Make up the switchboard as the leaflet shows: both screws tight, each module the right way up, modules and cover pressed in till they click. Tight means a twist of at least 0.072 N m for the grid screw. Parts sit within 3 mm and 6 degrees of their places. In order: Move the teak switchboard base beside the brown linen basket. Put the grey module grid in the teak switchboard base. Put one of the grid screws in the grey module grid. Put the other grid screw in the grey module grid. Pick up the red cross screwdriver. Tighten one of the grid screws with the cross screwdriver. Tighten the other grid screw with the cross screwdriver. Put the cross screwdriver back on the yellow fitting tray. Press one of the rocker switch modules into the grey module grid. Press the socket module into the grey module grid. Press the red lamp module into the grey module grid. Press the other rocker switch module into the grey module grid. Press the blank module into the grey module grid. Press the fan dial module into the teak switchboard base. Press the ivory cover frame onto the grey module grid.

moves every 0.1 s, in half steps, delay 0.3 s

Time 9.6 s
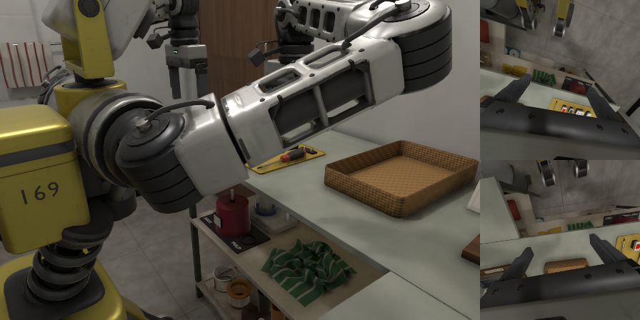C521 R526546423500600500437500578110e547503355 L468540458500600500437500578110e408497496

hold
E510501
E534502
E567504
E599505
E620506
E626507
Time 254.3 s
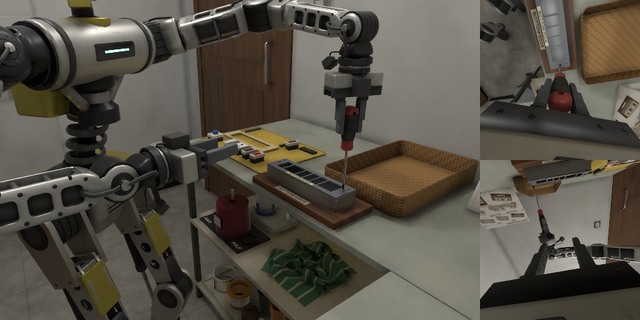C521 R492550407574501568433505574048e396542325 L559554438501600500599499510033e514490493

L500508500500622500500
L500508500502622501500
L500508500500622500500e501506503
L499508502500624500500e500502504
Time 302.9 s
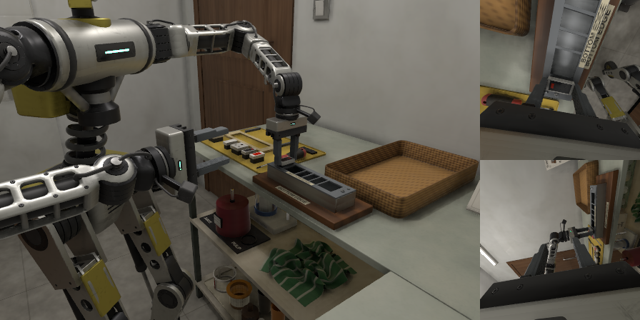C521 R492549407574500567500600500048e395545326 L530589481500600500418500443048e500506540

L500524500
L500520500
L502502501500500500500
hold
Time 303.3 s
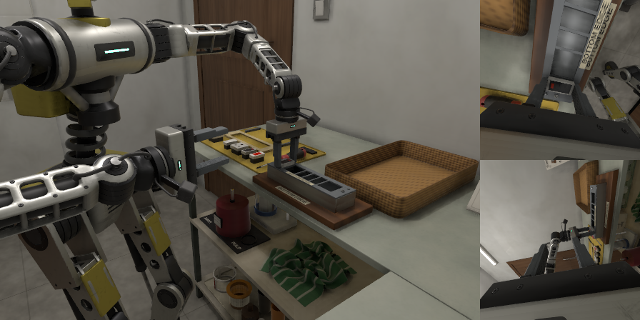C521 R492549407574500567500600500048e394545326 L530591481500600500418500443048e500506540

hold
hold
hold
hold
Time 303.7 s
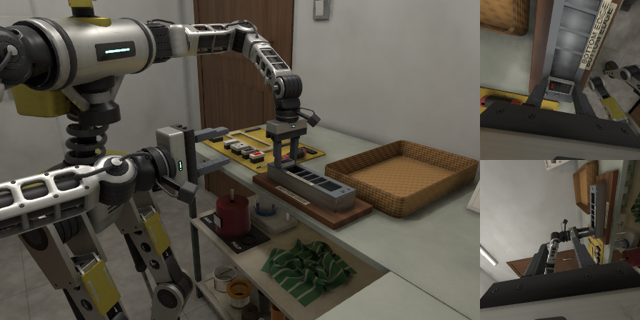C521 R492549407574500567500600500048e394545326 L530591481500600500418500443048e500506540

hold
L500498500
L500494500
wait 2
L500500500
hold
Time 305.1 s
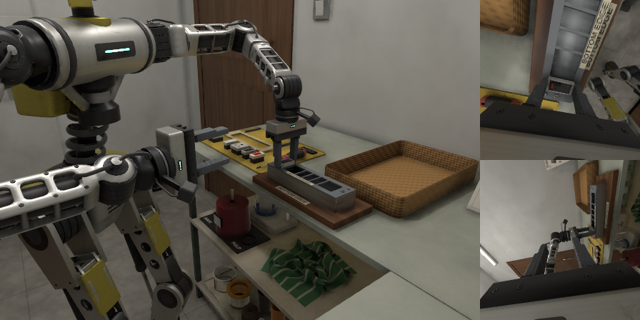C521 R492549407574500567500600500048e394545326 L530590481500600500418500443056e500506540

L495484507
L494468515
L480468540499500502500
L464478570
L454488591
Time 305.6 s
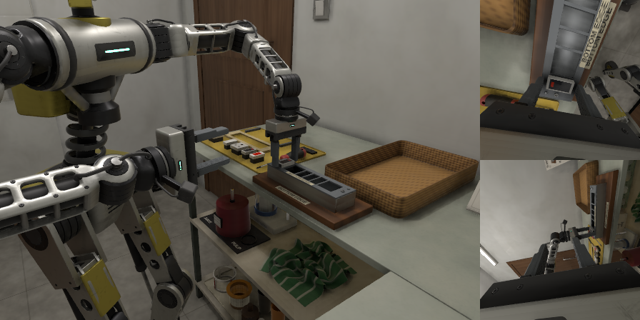C521 R492549407574500567500600500048e394545326 L530589482500600500418500443062e499506541

L452492597
L450498596
L450500596500502500500
L449502598
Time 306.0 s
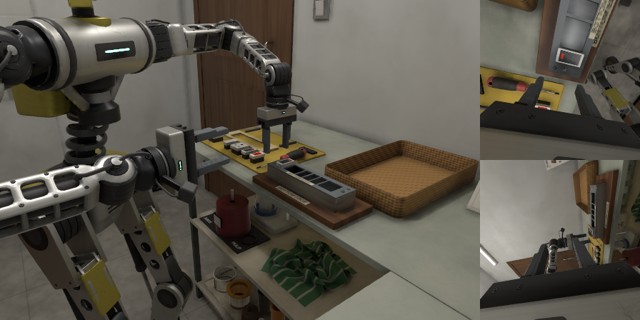C521 R492549407574500567500600500048e394545326 L523584495500600499418499443062e487506553

L449506598e382524534
L450510596e384528522
L452512595
L454518591
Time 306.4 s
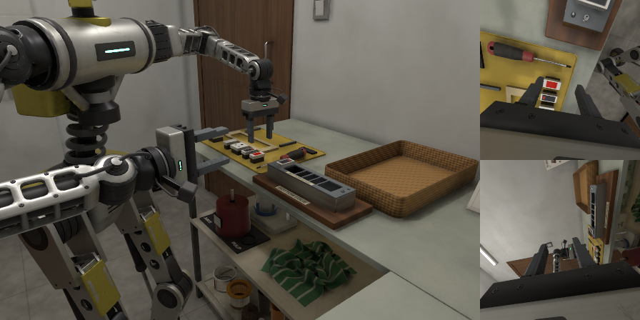C521 R492549407574500567500600500048e394545326 L512583516500600499417500444062e462511566

L457522584
L469524563
L481524538e474504496
L491518518
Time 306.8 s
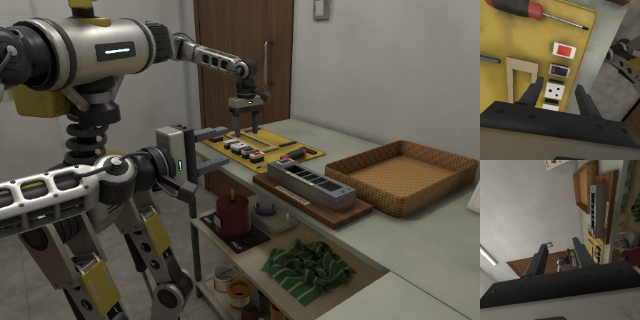C521 R492549407574500567500600500048e395545326 L501586536500600499417499444062e439515569

hold
hold
hold
hold
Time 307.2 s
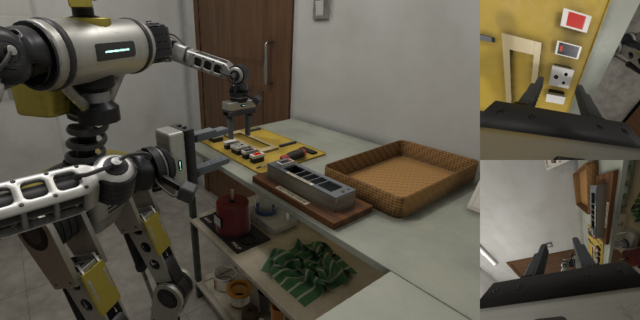C521 R492549407574500567500600500048e394545326 L496591546499600499417499444062e431515568

L501512498
L500526496
L498534495
L500536496501500498500
L499530497e511504500
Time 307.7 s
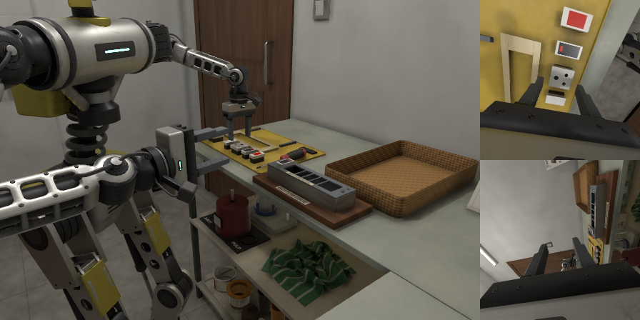C521 R492549407574500567500600500048e394545326 L496593546500600499417499444062e432515568

L500522500e506504500
L500512500500500500500e504506500
L500504500
hold
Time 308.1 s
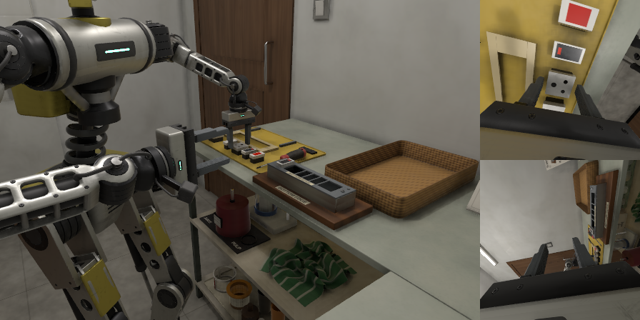C521 R492549407574500567500600500048e394545326 L496600545500600500417500444062e434515568

hold
L500500500500500500460
L500500500500500500460
L500500500500500500460
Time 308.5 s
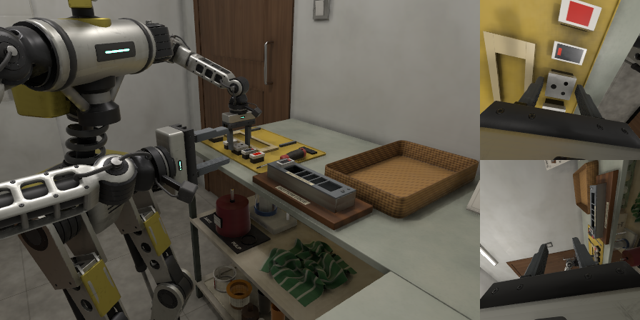C521 R492549407574500567500600500048e395545326 L496601545500600500417500444062e435516568

L500500500500500500490
L500500500500500500490
L500500500500500500490
L500496500
L500480500
L501462498
L504448491
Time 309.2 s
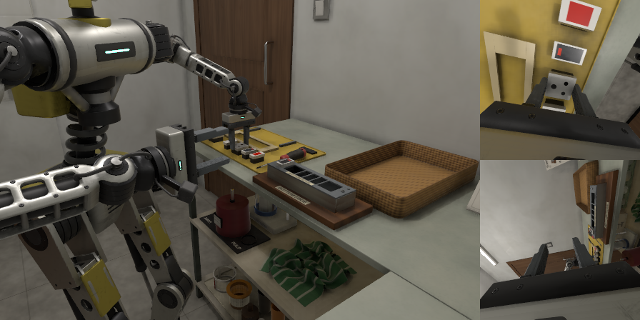C521 R492549407574500567500600500048e395545326 L496601545500600500417500444048e435516568

L511440478e498502499
L524446454
L538456429
L546466415
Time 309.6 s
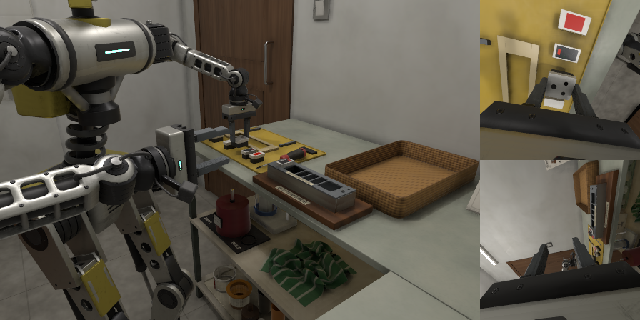C521 R492549407574500567500600500048e395545326 L497592544500600500417500444048e433515568

L550474410
L551482408
L549486407
L549490407
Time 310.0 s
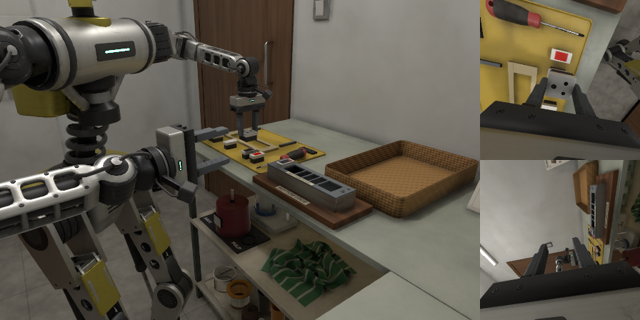C521 R492549407574500567500600500048e394545326 L505583528500600500417500444048e444514569

L551492408
L551496408
L549498407e595474438
L549500407e592472428
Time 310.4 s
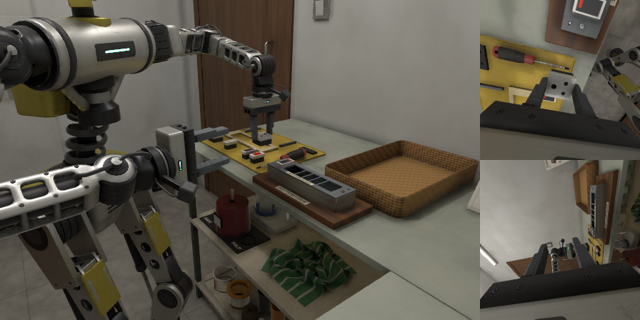C521 R492549407574500567500600500048e394545326 L516580508500600500417500444048e469509564

L550500410e584482421
L546506415500502500500e569494426
L540510423e558496428
L531512443
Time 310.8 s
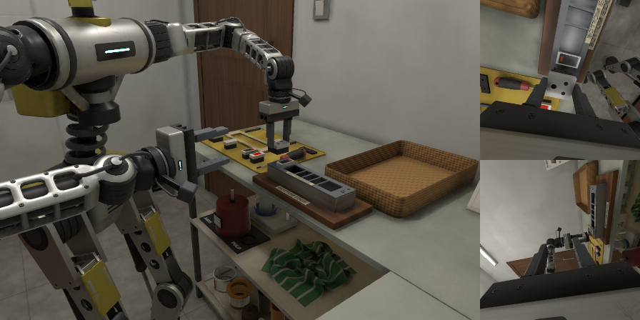C521 R492549407574500567500600500048e394545326 L527580488500600500417500444048e491504550

L519512467
L508508486
hold
hold
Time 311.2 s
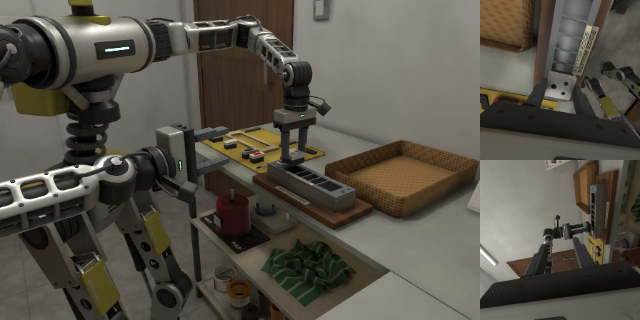C521 R492549407574500567500600500048e394545327 L535582474499600501417500444048e504503535

hold
L500500500
hold
L500504500
L501508503498500499500
L501510503
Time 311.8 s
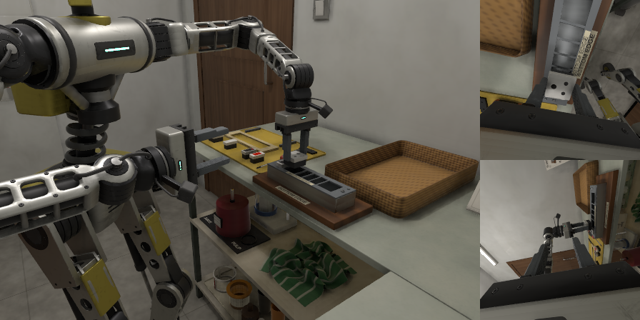C521 R492549407574500567500600500048e394545327 L535583473500600500417500444048e505503533

L501510503
L500512500
L500512500
L500512500
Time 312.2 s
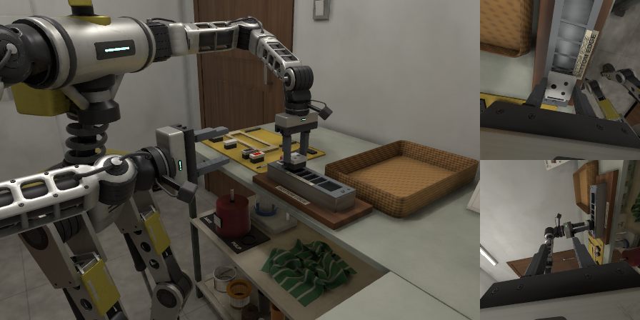C521 R492549407574500567500600500048e394545327 L536584473500600499417500444048e505504533

L500510500
L500510500
L500510500
L500512500
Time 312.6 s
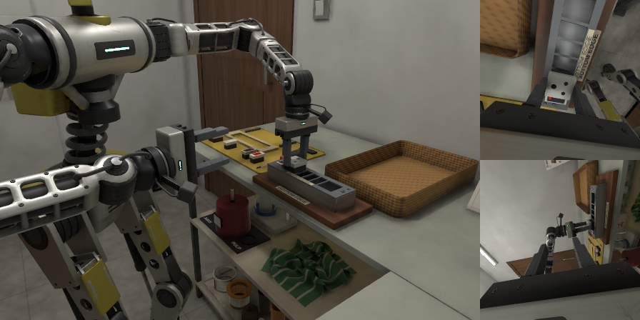C521 R492549407574500567500600500048e394545327 L536587473500600499417500444048e505505533

L500512500
L500510500
L500510500
L500510500
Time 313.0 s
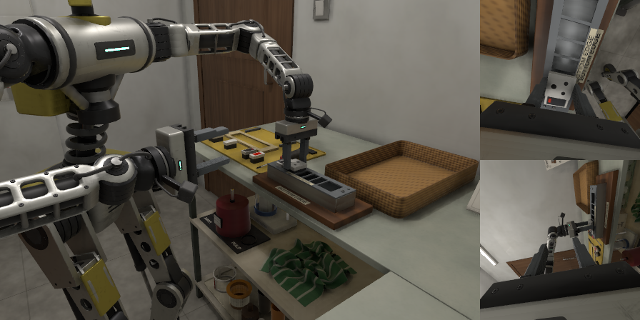C521 R492549407574500567500600500048e394545327 L536589473500600499417500444048e505506532

L500514500
L500518500
L500522500
L500526500
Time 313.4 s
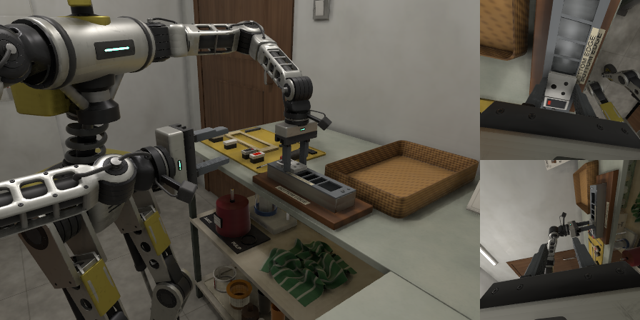C521 R492549407574500567500600500048e394545327 L536590473500600500417500444048e505507532

L502502501
hold
hold
hold
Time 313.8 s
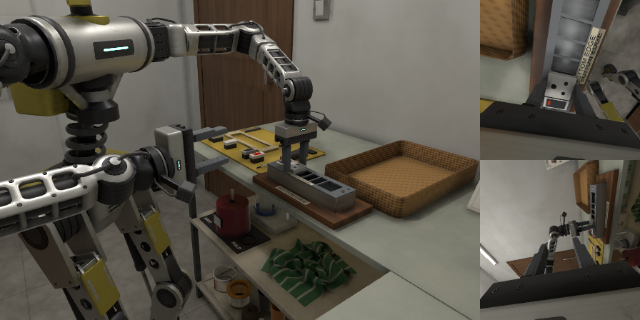C521 R492549407574500567500600500048e394545327 L536591473500600500417500444048e506507532

hold
hold
L500498500
L500494500
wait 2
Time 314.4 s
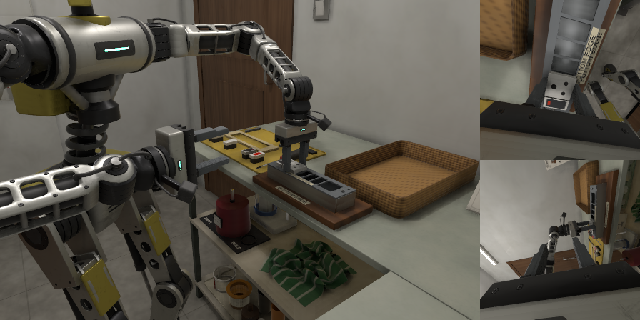C521 R492549407574500567500600500048e394545327 L536591473500600500417500444048e505507532

L500498500
hold
hold
hold
L500500500
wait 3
L500500500500500500514
hold
hold
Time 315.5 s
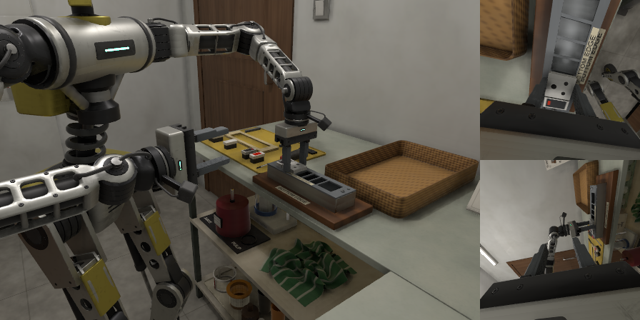C521 R492549407574500567500600500048e394545327 L536591473500600500417500444048e505507532

L499488504
L497472507
L487466529
L471474559
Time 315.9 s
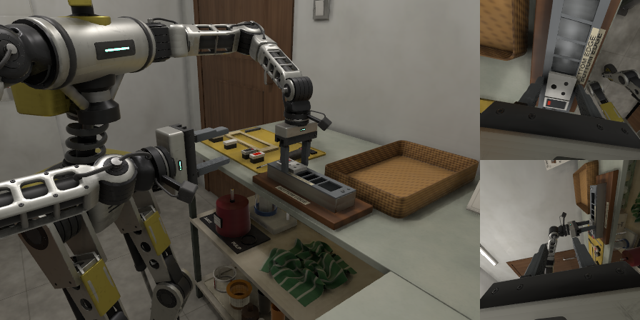C521 R492549407574500567500600500048e394545327 L536590473500600500417500444062e505507532

L460486581
L457496588
L458500593
L456502592
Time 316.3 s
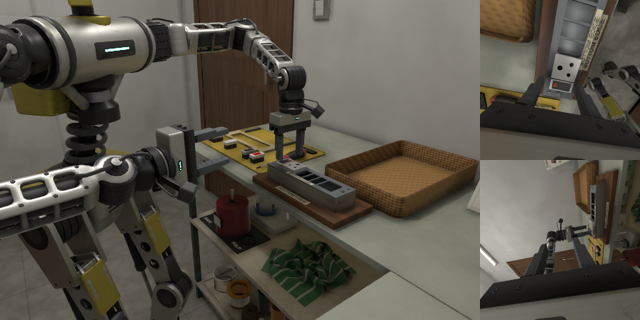C521 R492549407574500567500600500048e394545327 L531584482501600500417500444062e500505540

L456506592
L456512592502498501500
L458516587
L463520578
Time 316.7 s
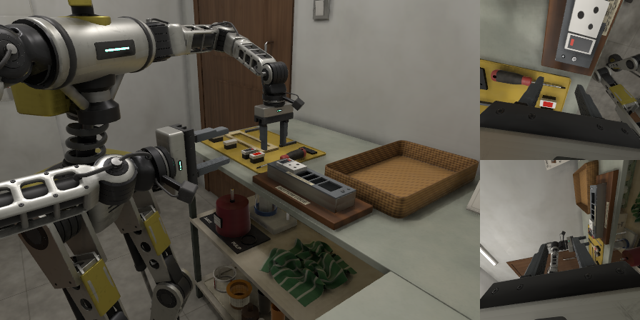C521 R492549407574500567500600500048e394545327 L522584502501600499417500444062e483507556

L472524560
L483524538
L491516518
hold
